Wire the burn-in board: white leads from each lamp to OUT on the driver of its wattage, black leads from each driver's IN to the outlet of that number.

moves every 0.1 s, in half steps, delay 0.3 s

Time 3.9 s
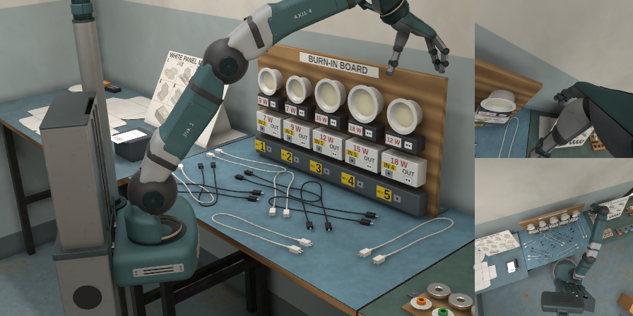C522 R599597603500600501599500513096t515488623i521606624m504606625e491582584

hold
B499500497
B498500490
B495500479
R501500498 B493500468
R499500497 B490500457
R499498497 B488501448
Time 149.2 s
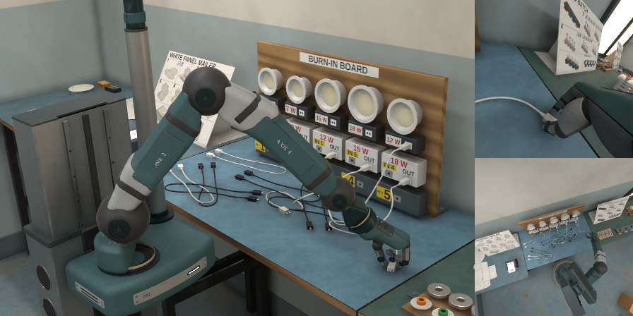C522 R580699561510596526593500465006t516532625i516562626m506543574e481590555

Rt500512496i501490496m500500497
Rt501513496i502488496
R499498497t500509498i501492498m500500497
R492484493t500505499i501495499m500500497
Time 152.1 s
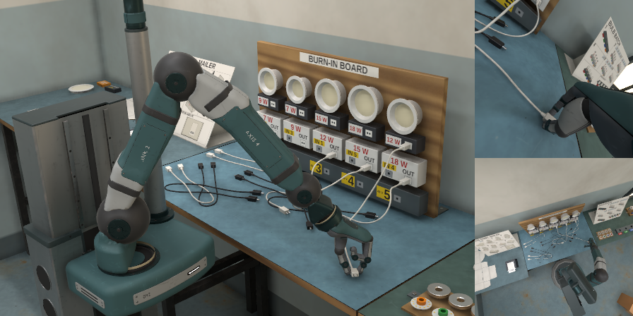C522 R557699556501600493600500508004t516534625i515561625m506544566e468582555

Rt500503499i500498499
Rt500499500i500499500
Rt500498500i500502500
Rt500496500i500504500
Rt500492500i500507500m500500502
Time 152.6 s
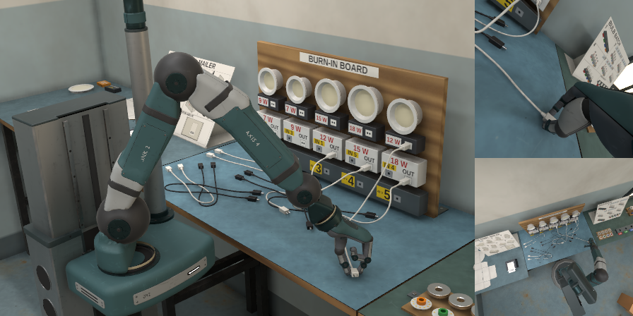C522 R557699556501600493600500508004t515533625i515561625m506544566e468582555

Rt500494500
Ri500503500m500500502
Rm500500502
Rm500500502
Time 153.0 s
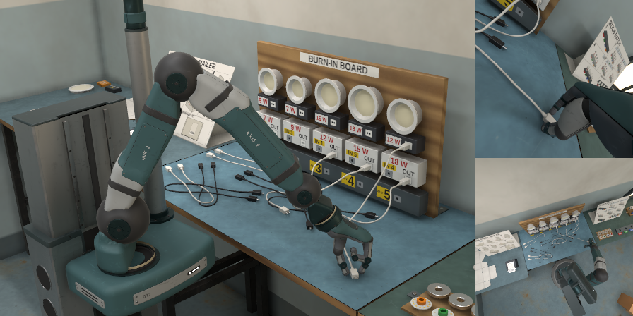C522 R557699556501600493600500508013t515527625i516566625m506544567e468582555

Rm500500502
R501492498m500500502
R500476500t500501500m500500502
R500460500m500500502
R499450502m500500502
R499448504m500500502
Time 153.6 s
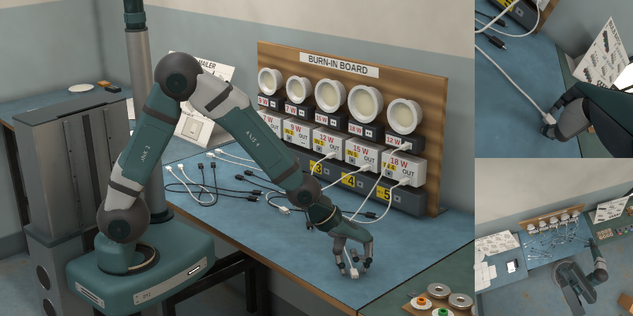C522 R557698556501600493600500508016t515525625i516568625m506544571e468582555

R498444506500498500500
R499456504m500500501
R501476503
R502494501
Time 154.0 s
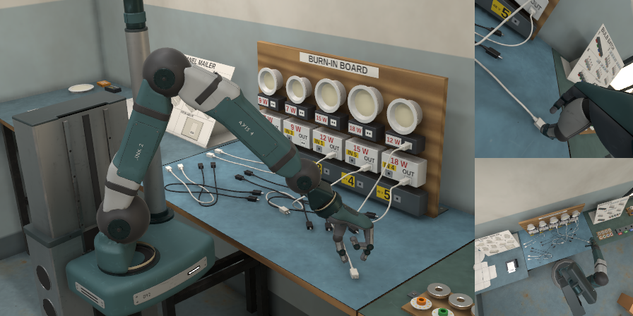C522 R557689556501600493600500508015t515526625i516568625m506544573e461579555

hold
hold
hold
hold
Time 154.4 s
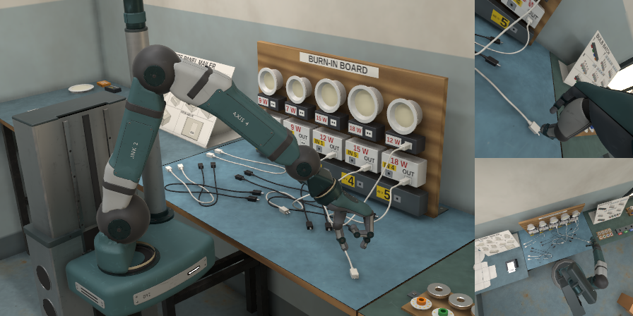C522 R557683557501600493600500508014t515526625i516568625m506544574e458578555

hold
R502500494519528513500
R503502491537558527500
R507502488543574533500
R504502489539576534500
R502502488535578532500
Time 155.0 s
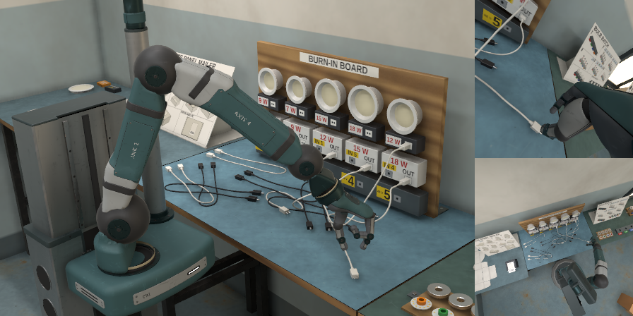C522 R557683557497600497600503502014t515526625i516568625m506544574e458578555

R500502487531580533500
R500502487526582533500
R500502489522584534500
R497504490517584534500
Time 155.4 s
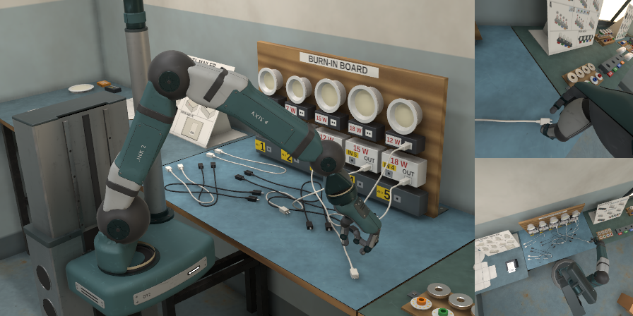C522 R557684556482592535579535450014t515526625i516568625m506544574e465581554

R496502492510584536500
R498500495506584536500
R500500496501584537500
R499502497495584537500
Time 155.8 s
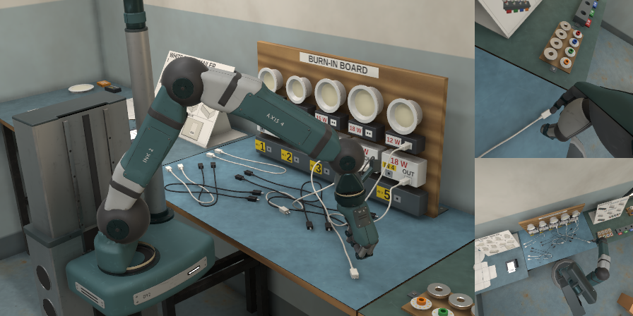C522 R557684555489581557529557423014t515526625i516568625m506544574e472584552

R498500499490582539500
R497500501484580539500
R499500502477580540500
R501500503470578540500
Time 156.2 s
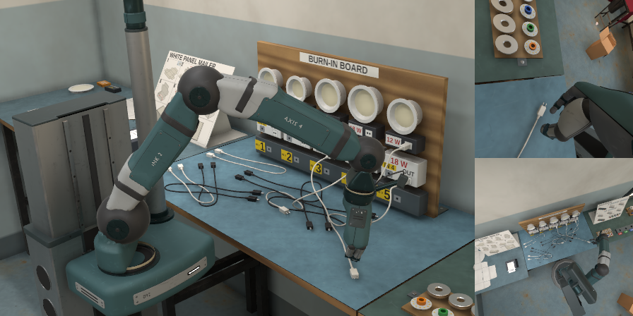C522 R558684554502580559473558423014t515526625i516568625m506544574e479589552

R503498503464574540500
R503498503459572540500
R503500503456564537500
R502502501470540523500
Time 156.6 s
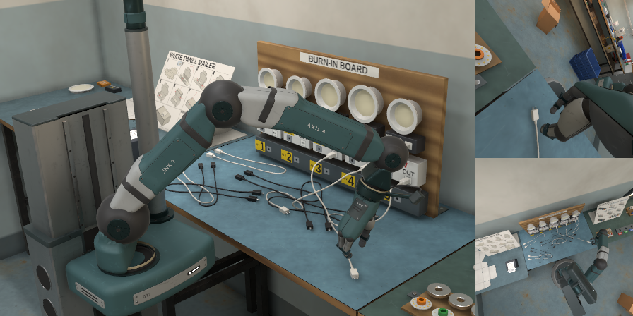C522 R558684554508590542422532447014t515526625i516568625m506544574e489597553

hold
hold
R501500498500500500500
hold
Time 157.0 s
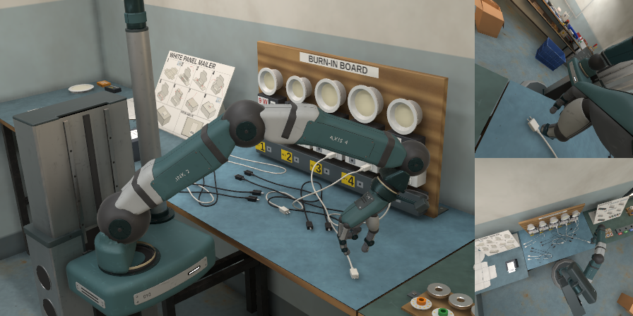C522 R558684554498599514402500482014t515526625i516568625m506544574e500608555

R500500500
hold
hold
R499526504
R498552506500498500500
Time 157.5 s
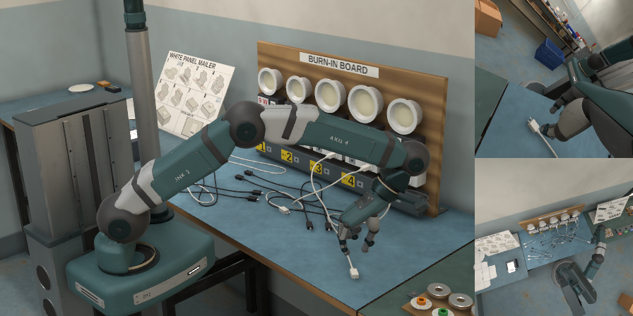C522 R558684553498599514402500482014t515526625i516568625m506544574e500609555

R498562506
R499552504
R499542502
R501534503
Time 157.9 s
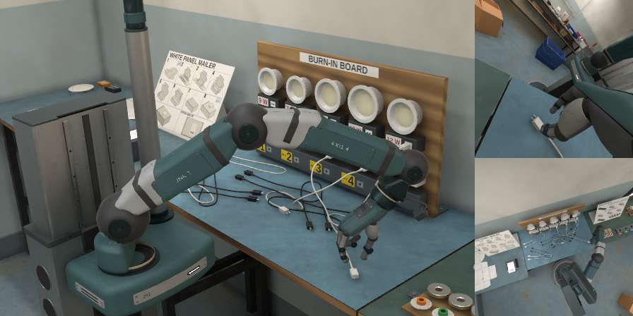C522 R557691554497599514402500481014t515526625i516568625m506544574e501610556

R499520502
hold
hold
hold
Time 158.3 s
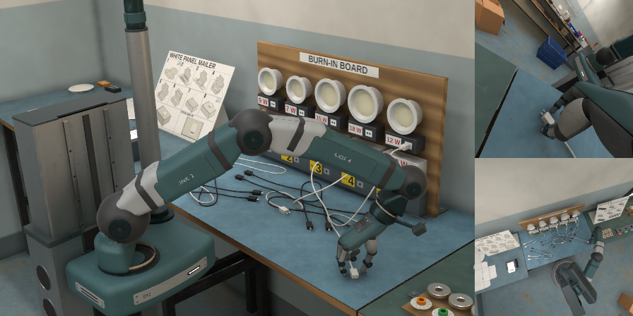C522 R557699555497599513402500481014t515526625i516568625m506544574e503614556

Ri499499500
Rt500500499
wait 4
Rt500503500i500495500
hold
Rt500503501
Rt500503501i501494500
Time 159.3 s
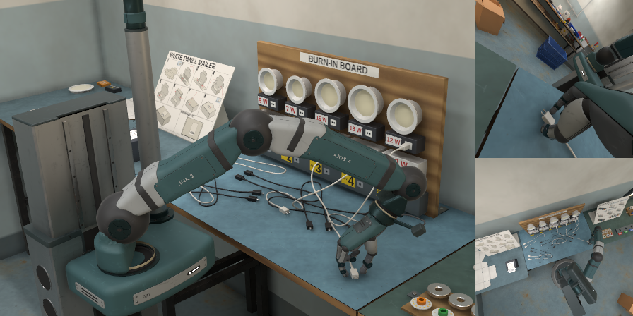C522 R557699555497599513402500481014t515526624i515567625m506544574e503614556

Rt500503501i501494500
Rt500505500i501493500
Rt500506499i501491499
Rt499506499i501491499
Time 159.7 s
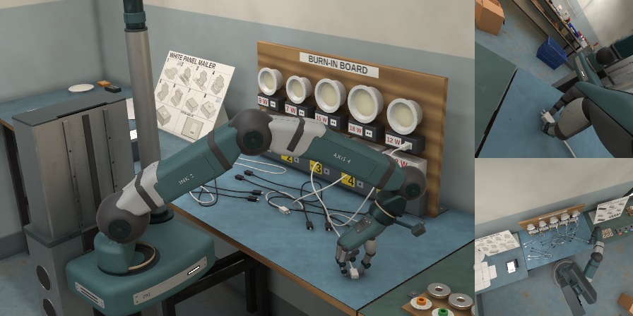C522 R557699555497599513402500481009t515530625i515564626m506544574e503614556

Rt500503499i501493498
Rt501507498i502489496m500500499
Rt502511496i503485494m500500497
Rt501513496
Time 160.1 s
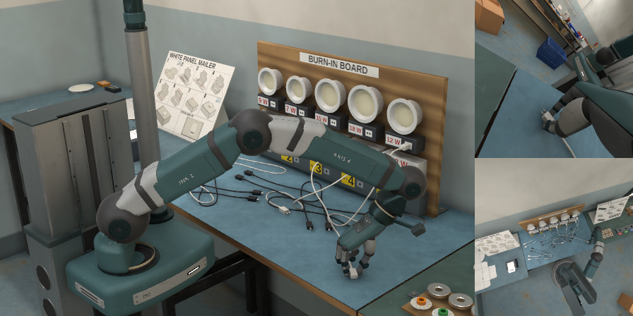C522 R557699555497599513402500481004t515533625i515561627m506544574e503614556

R498494495i502487496m500500497
R491478490m500500497
R482462485500502500500t502513496m500500497
R480454486500504500500t502509497i501491497m500500497
